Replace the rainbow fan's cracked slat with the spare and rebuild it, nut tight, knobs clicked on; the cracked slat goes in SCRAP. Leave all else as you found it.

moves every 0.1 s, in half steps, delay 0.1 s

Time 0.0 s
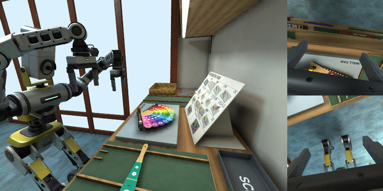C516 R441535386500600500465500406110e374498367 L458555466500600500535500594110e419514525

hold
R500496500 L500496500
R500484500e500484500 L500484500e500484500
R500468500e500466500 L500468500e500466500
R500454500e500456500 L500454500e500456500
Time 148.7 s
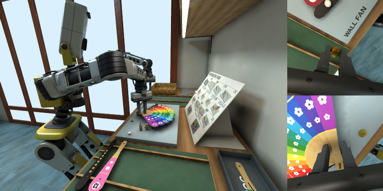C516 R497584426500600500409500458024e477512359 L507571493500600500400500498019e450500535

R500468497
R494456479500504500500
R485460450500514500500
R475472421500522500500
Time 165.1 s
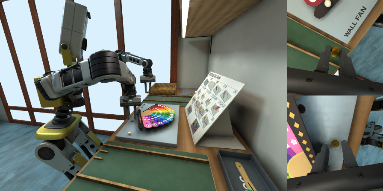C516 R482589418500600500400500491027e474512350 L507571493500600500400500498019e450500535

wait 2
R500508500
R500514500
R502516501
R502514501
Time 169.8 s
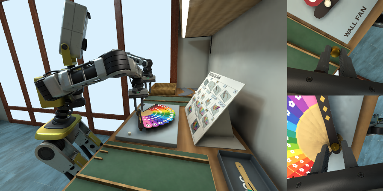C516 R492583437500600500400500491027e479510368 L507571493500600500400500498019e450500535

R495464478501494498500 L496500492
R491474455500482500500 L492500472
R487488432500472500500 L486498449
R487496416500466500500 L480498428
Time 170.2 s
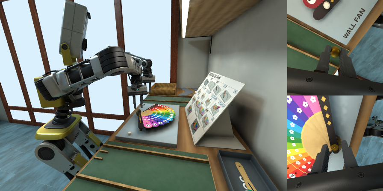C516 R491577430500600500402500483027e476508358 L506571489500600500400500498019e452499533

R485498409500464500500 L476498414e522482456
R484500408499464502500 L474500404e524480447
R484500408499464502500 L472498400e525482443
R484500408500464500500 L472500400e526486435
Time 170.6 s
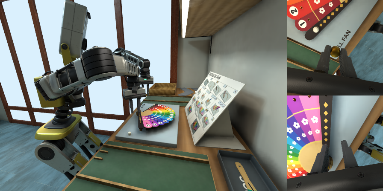C516 R487577410500600500409500458027e467510339 L501571471500600500400500498019e457495522

R484500408500466500500 L472500400
R483502409499466502500 L472498400
R486512420499468502497e443520441 L475498406
R489528441499476502500 L477500415
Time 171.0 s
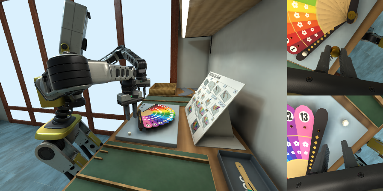C516 R484577391500600501423501436027e454515323 L495570449500600500400500498019e461494507

R494538466498486499497 L482504435
R497538485498494499497 L488510458
R500528497500498500497 L494512479
R500514500500500500497
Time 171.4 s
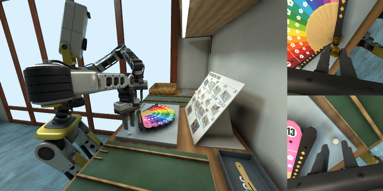C516 R483584385500600500430500429026e452519320 L492572437500600500400500498019e463494499

L500502500
hold
hold
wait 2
L500512500
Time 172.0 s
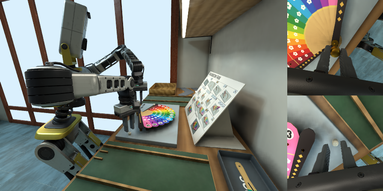C516 R483585385500600500430501429024e452519320 L492572437500600500400500498019e464494499

L500524500
L500530500
L500526500e504506493
L500522500
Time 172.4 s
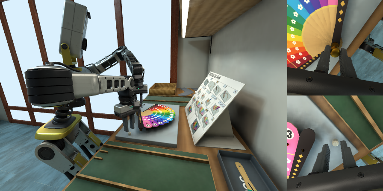C516 R483585385500600500430501429024e452519320 L492578437500600500400500498019e465496498

L500516500
L500512500
L500510500
L500506500
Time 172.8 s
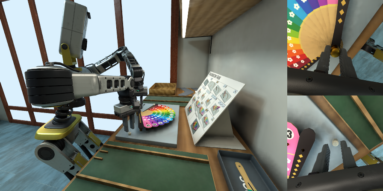C516 R483585385500600500430501429024e452519320 L492581437500600500400500498019e465497498

hold
hold
L500504500500544500500
L500504500500590500500
L500504500500612500500e510524513
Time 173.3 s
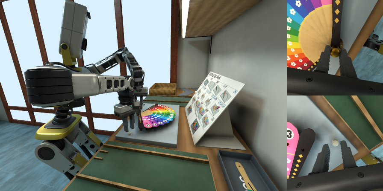C516 R483585385500600500430501429024e452519320 L492581437500600500404500529019e466500499

L500504500500614500500
L500504500500614500500
L500504500500612500500e508524509
L500504500500612500500
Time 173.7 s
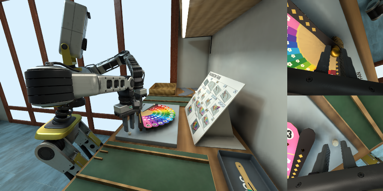C516 R483585385500600500430501429024e452519320 L492581437500600500456500590019e468505502

L500504500502614501500
L500504500500614500500e506520505
L500504500500614500500
L500504500500614500500
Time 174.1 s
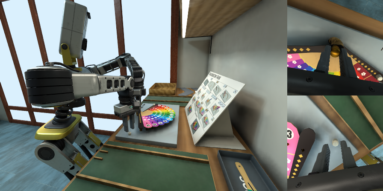C516 R483585385501600500430501429024e452519320 L492581437500600500536500593019e469509503

L500504500500614500500e505518504
L500504500500612500500
L500504500501612498500
L500504500500614500500e503516505
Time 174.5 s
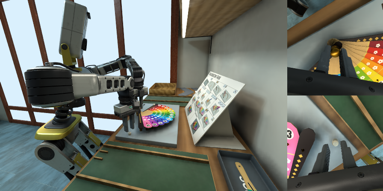C516 R483585385500600500430501429024e452519320 L492581437500600500593500538019e470513505

L500504500500614500500
L500504500500614500500
L500504500500614500500e503514503
L500504500501612498500
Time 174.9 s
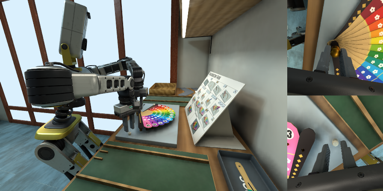C516 R483585385500600500430501429024e452519320 L492581437500600500590500457019e471516505

L500502500501612498500
L500502500500614500500e502512501
L500502500500614500500
L500502500500614500500
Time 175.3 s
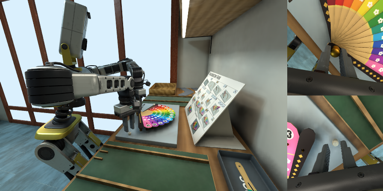C516 R483585385500600500430501429024e452519320 L492581437500600500530500405019e471518506

L500502500500614500500e502510501
L500500500500612500500
L500500500500612500500
L500500500500612500500e503510497
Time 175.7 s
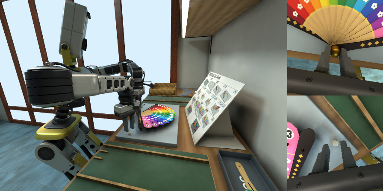C516 R483585385500600500430501429024e452519320 L492581437500600500450500413019e471521506

L500500500500604500500
L500500500500566500500
L500500500500526500500
hold
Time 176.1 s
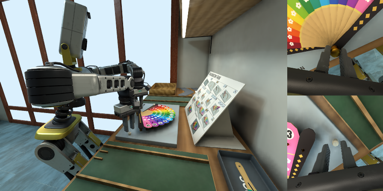C516 R483585385500600500430501429024e452519320 L492581437500600500415500448019e472522506

hold
L500500500500454500510e500492497
L500500500500408500500
L500500500500390500500
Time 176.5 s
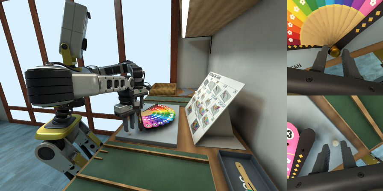C516 R483585385500600500430501429024e452519320 L492581437500600500435500424029e472521506

L500500500500390500500e500488494
L500500500500388500500
L500498500500388500500
L500500500500388500500e500490494
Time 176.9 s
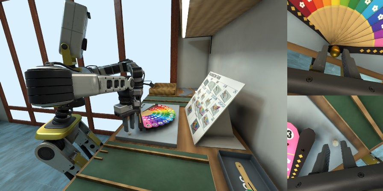C516 R483585385500600500430501429024e452519320 L492581437500600500511500401029e471519506

L500500500500388500500
L500500500500390500500e498484496
L500500500500390500500
L500500500500388500500
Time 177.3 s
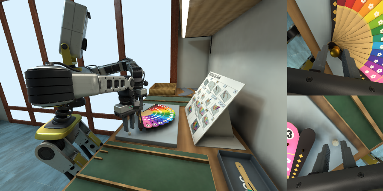C516 R483585385500600500430501429024e452519320 L492581437501600500580500440029e471516505

L500500500500388500500e497486497
L500500500500388500500
L500500500500390500500e497482495
L500500500499390502500
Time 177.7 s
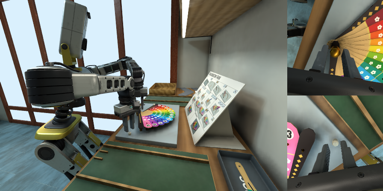C516 R483585385500600500430501429024e452519320 L492581437500600500598500518029e470514504

L500500500500388500500
L500500500500388500500e495482496
L500500500500388500500
L500500500500390500500
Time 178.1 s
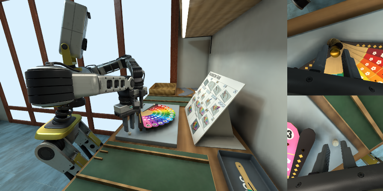C516 R483585385500600500430501429024e452519320 L492581437500600500554500584029e470510503

L500500500500390500500e494480495
L500500500498388499500
L500500500498388499500
L500500500500390500500e494478492
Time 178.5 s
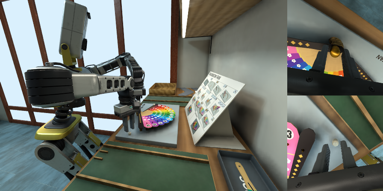C516 R483585385500600500430501429024e452519320 L492581437501600500475500597029e469507502

L500500500500390500500
L500498500500388500500e491472489
L499500502499388502500
L500500500500388500500
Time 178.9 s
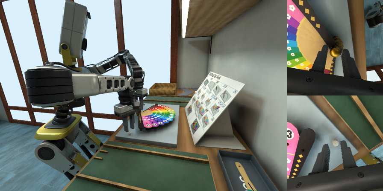C516 R483585385500600500430501429024e452519320 L492581437500600500412500548029e467501500

L500500500500396500500e490476487
L500500500500434500500
hold
L500500500
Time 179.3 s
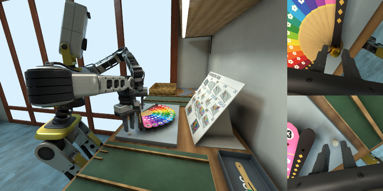C516 R483585385500600500430501429024e452519320 L492581437500600500400500500029e466498498

hold
L500500500500508500485
L500500500500546500500
L500500500500586500500
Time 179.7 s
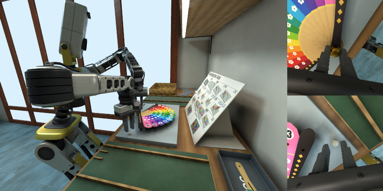C516 R483585385500600500430501429024e452519320 L492581437500600500401500514020e466499499

L500500500500608500500e508522512
L500500500500612500492
L500500500500612500500
L500500500500612500500e507520511
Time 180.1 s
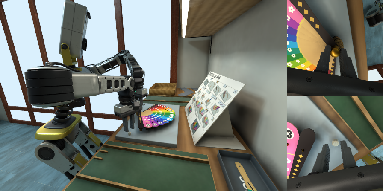C516 R483585385500600500430501429024e452519320 L492581437500600500441500581020e468505501

L500500500500612500500
L500500500500612500500
L500500500500612500500e505518507
L500500500500612500500
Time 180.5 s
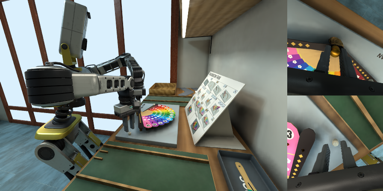C516 R483585385500600500430501429024e452519320 L492581437500600500520500598020e469509503

L499500502500612500500
L499500502500612500500e503516505
L499500502502612501500
L499500502502612501500
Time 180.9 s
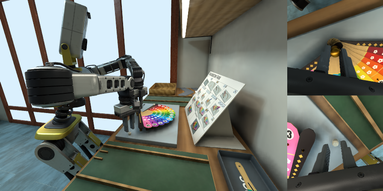C516 R483585384500600500430501429024e452519320 L492581437500600500585500552020e470513504

L499500502500612500500e503512503
L500500500500612500500
L500500500500612500500
L500500500500612500500e502512504
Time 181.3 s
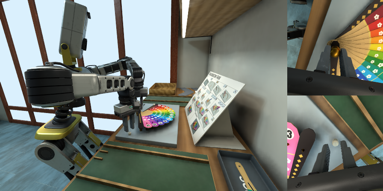C516 R483585385500600500430501429024e452519320 L492581437500600500596500473019e471516505

L500500500500612500500
L500500500500612500500
L500500500500612500500e502510501
L500500500500612500500
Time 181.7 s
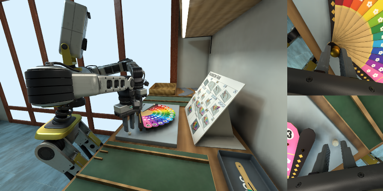C516 R483585385500600500430501429024e452519320 L492581437500600500546500411019e471519506

L500500500500612500500
L500500500500612500500e500506503
L500500500500612500500
L500500500500612500500
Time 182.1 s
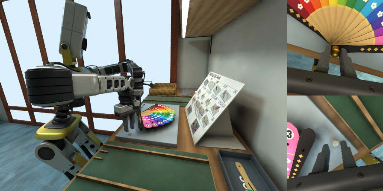C516 R483585385500600500430501429024e452519320 L492581437500600500466500406019e472520506

L500500500500612500500e500508503
L500500500500604500500
L500500500500566500500
hold
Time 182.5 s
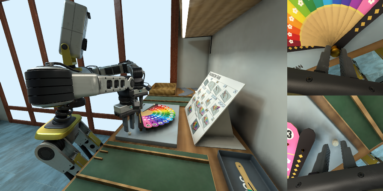C516 R483585385500600500430501429024e452519320 L492581437500600500414500449019e472522506

L500500500500504500500
hold
hold
L500500500500454500510
L500500500500408500500e498488499
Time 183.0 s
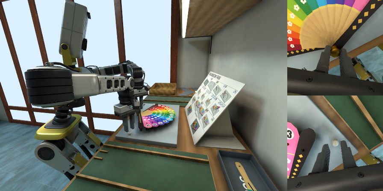C516 R483585385500600500430501429024e452519320 L492581437500600500415500448022e472522506

L500500500500390500500
L500500500500390500500
L500500500500388500500e498488499
L500500500500388500500
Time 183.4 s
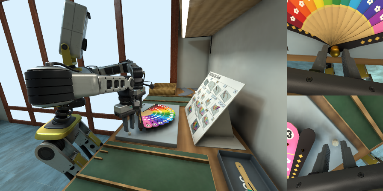C516 R483585385500600500430501429024e452519320 L492581437500600500478500402029e471520506

L498498499500388500500
L500500500500388500500e498488499
L500500500500388500500
L500500500500388500500
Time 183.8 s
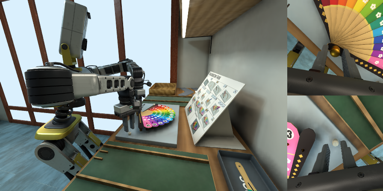C516 R483585385500600500430501429024e452519320 L492581437500600500557500418029e471518506

L500502500500388500500e498486496
L500500500500388500500
L500498500500388500500
L500500500500388500500e497484495
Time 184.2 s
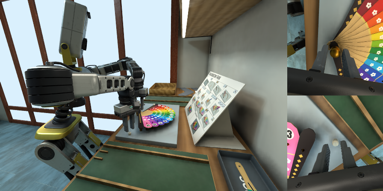C516 R483585385500600500430501429024e452519320 L492581437500600500599500486029e471515505

L500500500500388500500
L500500500500388500500
L499500502499388502500e497484497
L500500500499388502500
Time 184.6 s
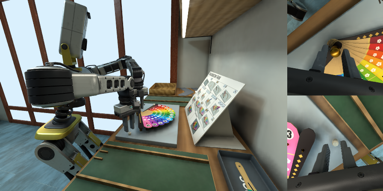C516 R483585385500600500430501429024e452519320 L492581437500600500578500563029e470512504

L500500500500390500500
L500500500500390500500e495482493
L500498500500388500500
L500498500500388500500e494478492
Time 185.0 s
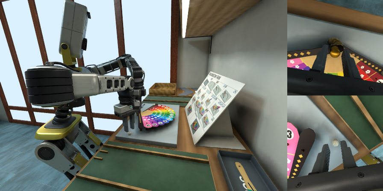C516 R483585385500600500430500429024e452519320 L492581437500600500508500600029e469508503

L500500500500388500500
L500500500500388500500e493478489
L500500500500388500500
L500500500500388500500
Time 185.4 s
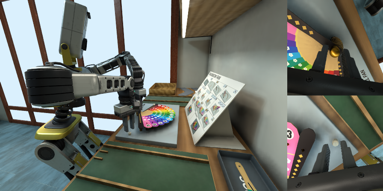C516 R483585385500600500430501429024e452519320 L492581437500600500432500573029e468503501

L500500500498388499500e490474487
L500500500500396500500
L500500500500434500500
hold
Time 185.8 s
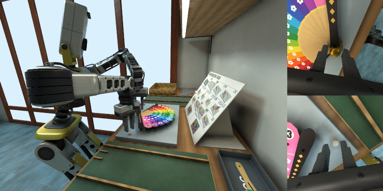C516 R483585385500600500430501429024e452519320 L492581437500600500400500505029e466499499

L500500500
L500500500500500500500
L500500500
hold
L500500500500508500485
